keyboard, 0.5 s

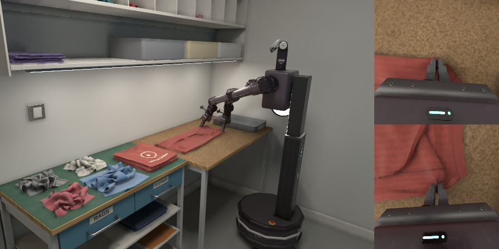R 327 694 2261, -16 98 10, 57 1 82, 6. L 152 693 2395, -41 87 28, 57 0 82, 5. Base. Camera 1517, 1 28 96, 100 -3 0

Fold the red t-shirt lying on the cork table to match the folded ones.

R> a14 r31 s24 i4 j5 L> a15 r33 s24 z2
